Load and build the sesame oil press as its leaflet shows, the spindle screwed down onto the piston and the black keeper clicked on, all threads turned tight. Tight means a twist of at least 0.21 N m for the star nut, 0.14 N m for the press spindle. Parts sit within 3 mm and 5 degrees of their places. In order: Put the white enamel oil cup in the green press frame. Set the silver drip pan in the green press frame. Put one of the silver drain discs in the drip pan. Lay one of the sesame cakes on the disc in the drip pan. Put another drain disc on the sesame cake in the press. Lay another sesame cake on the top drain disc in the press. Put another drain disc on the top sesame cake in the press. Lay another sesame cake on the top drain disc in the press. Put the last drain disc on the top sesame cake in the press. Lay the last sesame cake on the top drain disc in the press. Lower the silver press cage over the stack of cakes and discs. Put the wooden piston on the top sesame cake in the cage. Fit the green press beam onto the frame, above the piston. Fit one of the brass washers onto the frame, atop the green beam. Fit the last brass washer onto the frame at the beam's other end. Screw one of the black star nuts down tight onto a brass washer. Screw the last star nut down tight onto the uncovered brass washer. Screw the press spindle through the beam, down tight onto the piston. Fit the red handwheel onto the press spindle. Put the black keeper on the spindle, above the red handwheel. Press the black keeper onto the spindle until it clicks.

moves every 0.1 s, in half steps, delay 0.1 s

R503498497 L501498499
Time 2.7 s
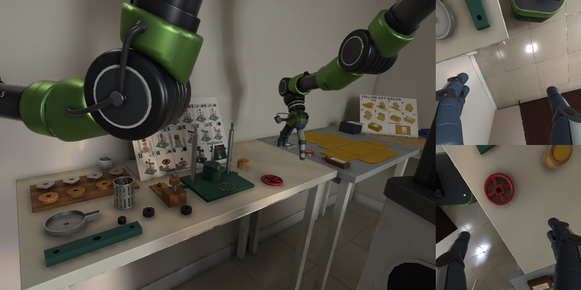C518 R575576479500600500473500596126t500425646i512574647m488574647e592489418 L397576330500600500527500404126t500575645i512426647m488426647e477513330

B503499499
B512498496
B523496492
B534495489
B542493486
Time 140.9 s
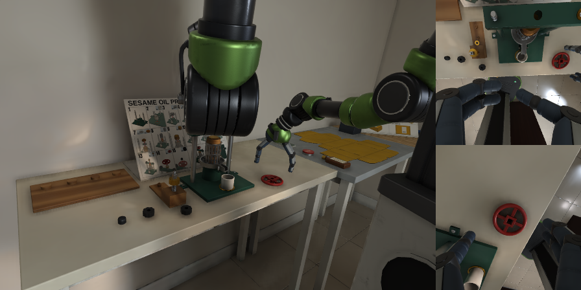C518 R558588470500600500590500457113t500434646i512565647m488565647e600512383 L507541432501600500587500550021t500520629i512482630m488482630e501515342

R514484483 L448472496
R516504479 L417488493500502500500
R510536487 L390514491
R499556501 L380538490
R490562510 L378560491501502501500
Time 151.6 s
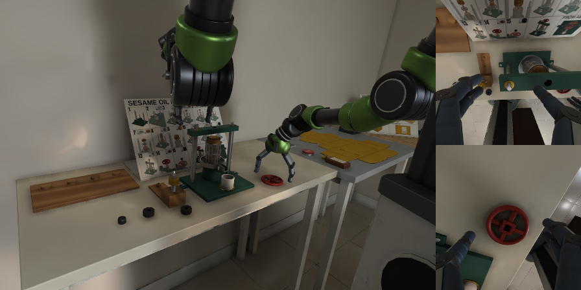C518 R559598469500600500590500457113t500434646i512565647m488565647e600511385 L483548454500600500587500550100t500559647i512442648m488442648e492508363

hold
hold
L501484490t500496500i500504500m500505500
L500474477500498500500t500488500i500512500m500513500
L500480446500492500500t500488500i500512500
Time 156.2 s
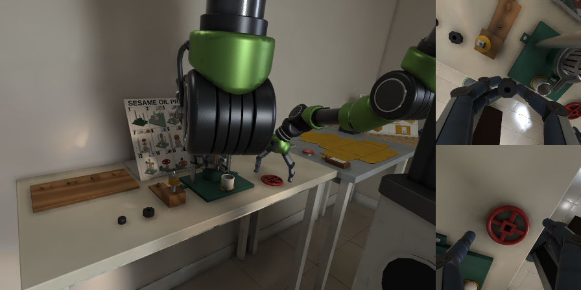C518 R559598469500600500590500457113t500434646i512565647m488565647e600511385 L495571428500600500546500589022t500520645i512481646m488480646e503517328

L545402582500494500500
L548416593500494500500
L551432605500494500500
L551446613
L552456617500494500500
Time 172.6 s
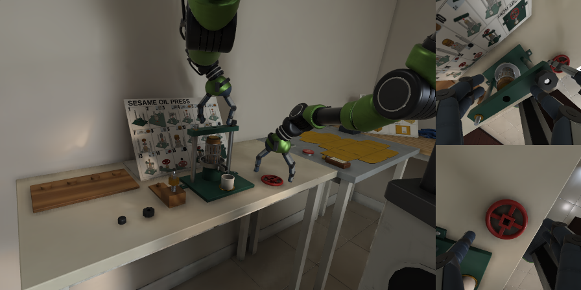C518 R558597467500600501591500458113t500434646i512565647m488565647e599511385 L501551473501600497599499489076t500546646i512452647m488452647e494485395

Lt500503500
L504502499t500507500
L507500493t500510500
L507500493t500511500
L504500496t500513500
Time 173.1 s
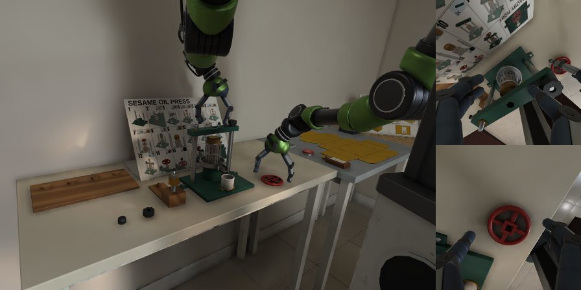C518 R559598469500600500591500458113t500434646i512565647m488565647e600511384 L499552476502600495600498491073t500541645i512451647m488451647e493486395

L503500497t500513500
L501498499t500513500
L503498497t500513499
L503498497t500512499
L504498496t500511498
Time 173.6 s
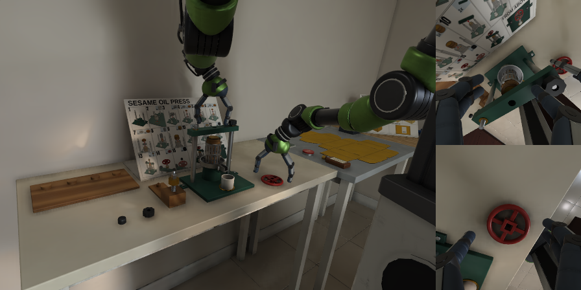C518 R559598469500600500591500458113t500434646i512565647m488565647e600511384 L498552475501600495600498492080t500548646i512451647m488451647e493486394

L503498494t500510498
hold
L503498497
Lt500505499
hold
Lt500503500
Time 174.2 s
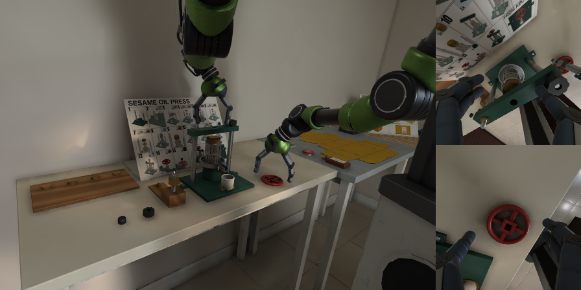C518 R559598469500600500591500458113t500434646i512565647m488565647e600511384 L498552474501600495600499492086t500554645i512451647m488451647e493487393

Lt500502500
L506496497t500499500i500504500m500503500
L503486497503498500500t500488500i500512500m500511500
L500474494504494501500t500488500m500511500
L497460494507488501500t500488500i500505500m500505500
L500456494508482503500t500495500i500504500m500504500
L510464496507476501500t500495500i500502500
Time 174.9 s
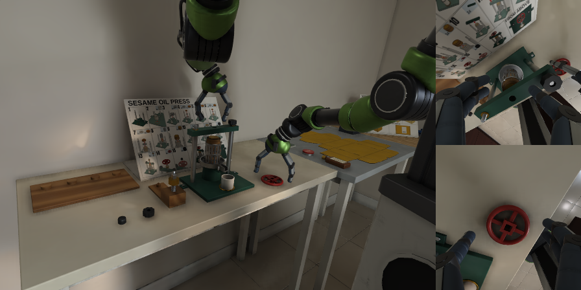C518 R559598469500600500591500458113t500434646i512565647m488565647e600511384 L498548474500600498600499496063t500542645i512461647m488461647e493489391

L518480499504470501500t500497500i500504500m500504500
L528492500503464500500i500501500m500502500
L534498503500458500500t500497500i500503500m500503500
L537498503500454500500t500499500i500499500m500500499
L537500503500452500500
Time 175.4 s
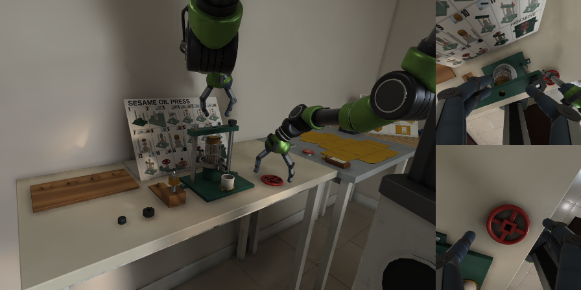C518 R559598469500600500591500458113t500434646i512565647m488565647e600511384 L502545475500600500598500521056t500537645i512464647m488464647e495495385

L538500502501450499500i500499500m500499500
L537500503501450499500
L538498502501452499500
L537498503501452501500
L537498503501452501500
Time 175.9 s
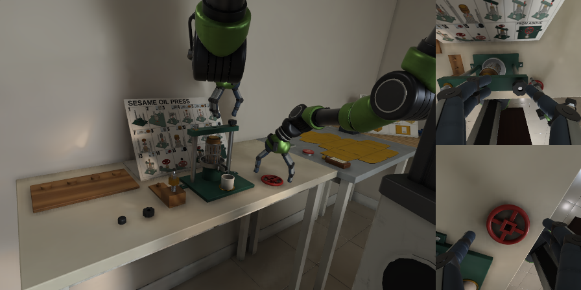C518 R559598469500600500591500458113t500434646i512565647m488565647e600511384 L510545476500600500584500554057t500537645i512464647m488463647e500499381

L537498503500452500500
L531500500500456500500
L523502500501460499500
L514504500503460500500
L507508499500458500500
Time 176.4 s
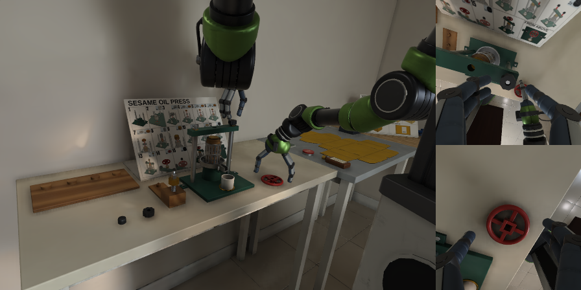C518 R559598469500600500591500458113t500434646i512565647m488565647e600511384 L517545477500600500562500578057t500537645i512464647m488463647e504501377

L501508499500458500500
L500508497500462500500
L499514499501474501500
L500522497500486500500
L500520497500494500500
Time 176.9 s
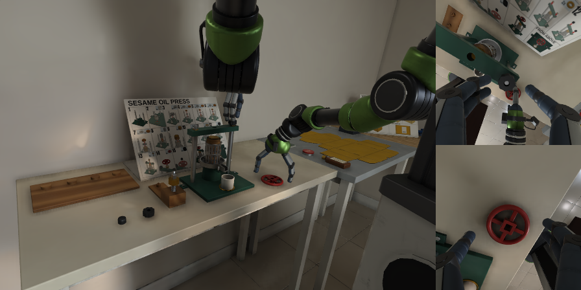C518 R559598469500600500591500458113t500434646i512565647m488565647e600511384 L517548477500600500539500592057t500537645i512464647m488463647e506503375

L499512496
hold
hold
hold
L500502497t500497500i500503500m500503500
L500506497t500488500i500512500m500512500
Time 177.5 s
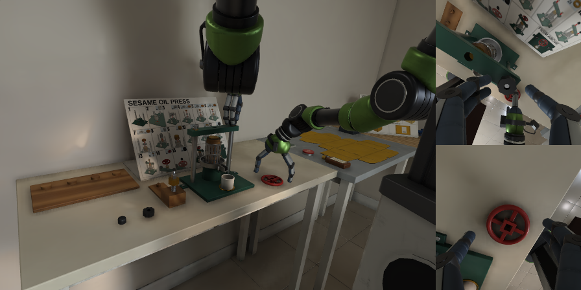C518 R559598469500600500591500458113t500434646i512565647m488565647e600511384 L517550477500600500538500593056t500537645i512464647m488463647e506503374

Li500512500m500512500
Lt500488500i500512500m500512500
Lt500488500i500512500m500513500
Lt500496499i500503499m500503499
Lt500487496i500510497m500510497
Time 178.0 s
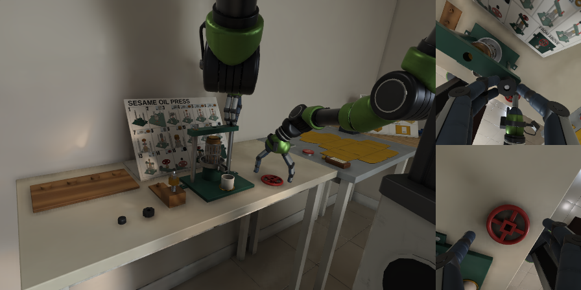C518 R559598469500600500591500458113t500434646i512565647m488565647e600511384 L517551477500600500538500593025t500521646i512478647m488479647e506503374

Lt500478490i500518493m500517493
Lt500471485i500524490m500523490
Lt500478489i500519493m500518493
Lt500481492i500518494m500516495
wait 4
L499496499
hold
hold
L499494499503528500500
L500496497501558501500
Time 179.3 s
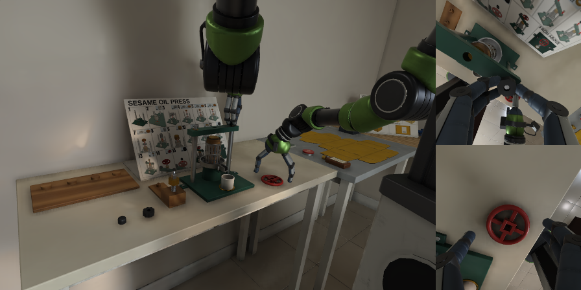C518 R559598469500600500591500458113t500434646i512565647m488565647e600511384 L517551477500600500538500593022t500519644i512480646m488481646e506503374

L500496497500580500500t500479491i500519493m500517494
L499496499501588499500t500477489i500522491m500518493
L499496501501590499500t500474487i500525489m500518492
L497496503501592499500t500474487i500527488
L496494504501592499500i500529488m500515493
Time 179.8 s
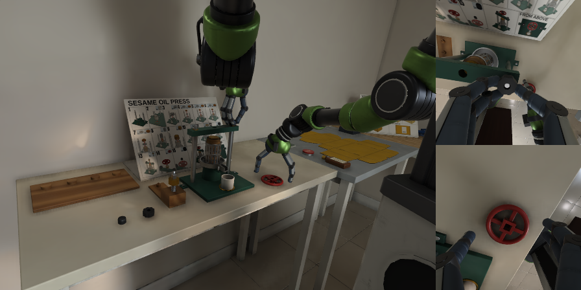C518 R559598469500600500591500458113t500434646i512565647m488565647e600511384 L518551476500600500578501563019t500518644i512478647m488486645e503500379

L497494506501592499500
L496494507501592499500
L496494510501588499500i500527490m500514493
L497492511503564497500
hold
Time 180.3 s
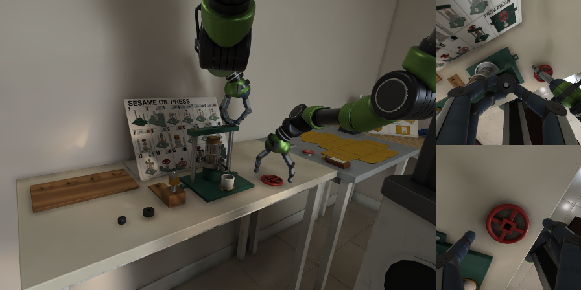C518 R559598469500600500591500458113t500434646i512565647m488565647e600511385 L517552475499600499600501503014t500515643i512477647m488492643e502492389

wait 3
L500492514t500482492i500522493m500506496
L500494514t500494498i500508499m500502499
Lt500501500i500499500m500499500
L500494514503500500500t500502500i500498500m500498500
L501492516503488500500t500503500i500497500m500496500
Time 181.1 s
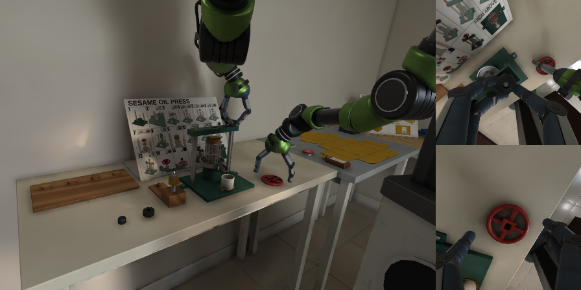C518 R559598469500600500591500458113t500434646i512565647m488565647e600511385 L517552474500600499599500489015t500516643i512475647m488494643e502490391

L501492516503470500500t500503500i500496500m500494501
L500492517503438500500t500512501i500493499m500478502
L499492516504410501500t500511502i500496499m500472503
L497492514504390501500i500499500m500470503
L501496504501390499500t500504501i500501500
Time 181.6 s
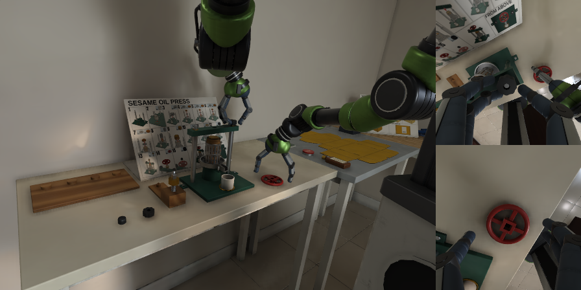C518 R559598469500600500591500458113t500434646i512565647m488565647e600511385 L517551476500600500598500518036t500527644i512469647m488479645e502494387

L503498497501420499500m500498501
Lm500506501
hold
L501498496m500505500
hold
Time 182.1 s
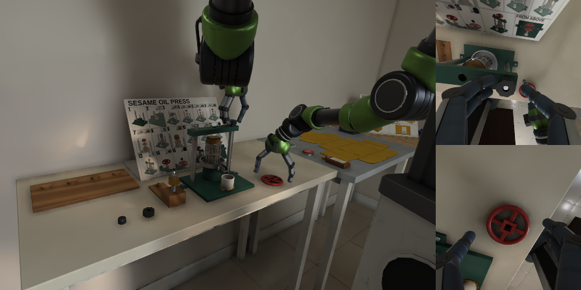C518 R559598469500600500591500458113t500434646i512565647m488565647e600511384 L517551477500600500576500565045t500530645i512469647m488468647e503500379

hold
hold
hold
L499500496
hold
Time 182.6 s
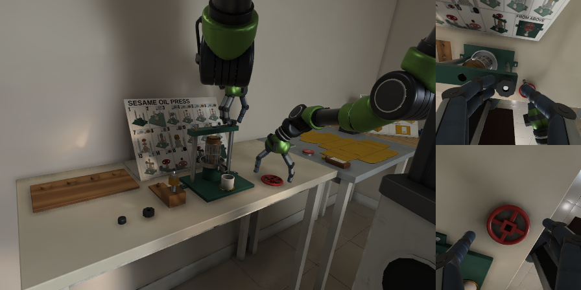C518 R559598469500600500591500458113t500434646i512565647m488565647e600511384 L517551477500600500576500565044t500530645i512469647m488470647e503500379

hold
hold
Lt500497501i500504500m500504500
Lt500489501i500512500m500512500
Lt500488500i500512500m500512500
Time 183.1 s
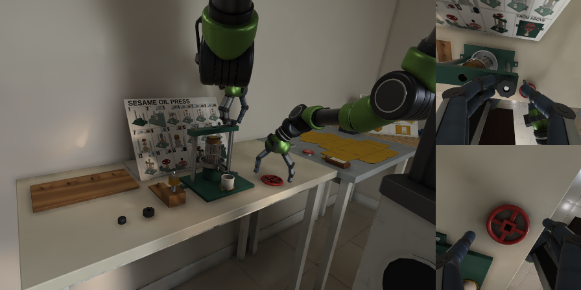C518 R559598469500600500591500458113t500434646i512565647m488565647e600511384 L517551477500600500576500565040t500529646i512471647m488472647e503500378

Lt500489500i500512500m500511500
Lt500493497i500505498m500505498
Lt500485493i500513495m500512495
Lt500475486i500521491m500519491
Lt500474486i500522491m500520491
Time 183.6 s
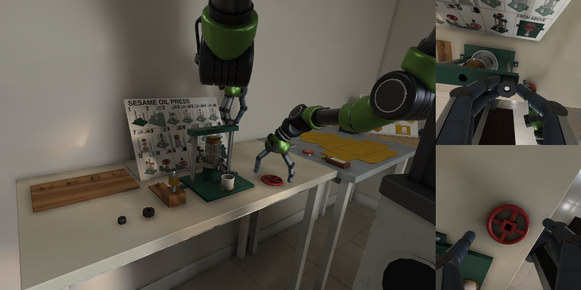C518 R559598469500600500591500458113t500434646i512565647m488565647e600511384 L517551477500600500576500565022t500519645i512479647m488481646e503500378

Li500522490m500520491
Li500523490m500521491
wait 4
L503492497
hold
hold
hold
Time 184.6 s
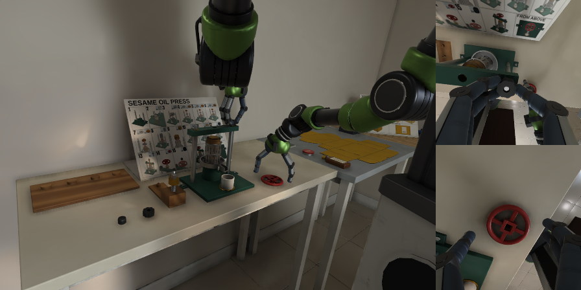C518 R559598469500600500591500458113t500434646i512565647m488565647e600511384 L517551477500600500576500564020t500518644i512479646m488481646e503500378

L503492497500524500500
L503492497500550500500
L503492497501570499500
L503492497501578499500
L500494500501580499500
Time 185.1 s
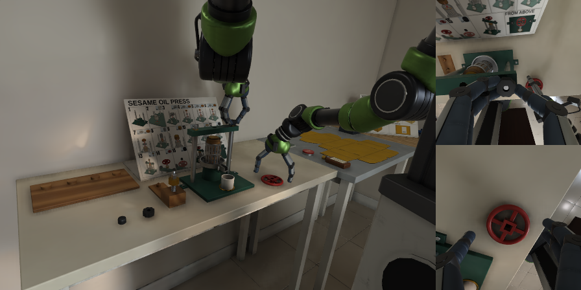C518 R559598469500600500591500458113t500434646i512565647m488565647e600511384 L518551476500600500591500541020t500517643i512478646m488481646e503498381

L499494501500578500500
L497492506501556499500i500529489
hold
L499492510501512499500t500477490i500530488m500515494
Lt500476488i500527490m500516492
